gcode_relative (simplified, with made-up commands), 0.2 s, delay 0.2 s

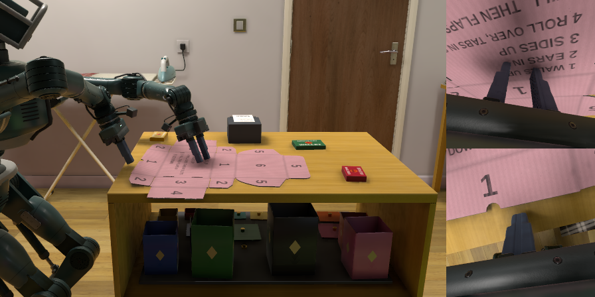R 420 -44 27, 40 2 -92, 4 -100 0, 0. L 639 25 18, 38 -19 -91, 47 88 1, 29. Base. Camera 830 -1386 483, -8 95 -29, 100 9 0

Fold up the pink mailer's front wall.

T1 G91 G1 X8.1 Y0.3 Z1.2 A0.0 B-1.6 C-0.1 S0.0
T2 G91 G1 X0.0 Y0.0 Z0.0 A0.0 B0.0 C0.0 S30.0
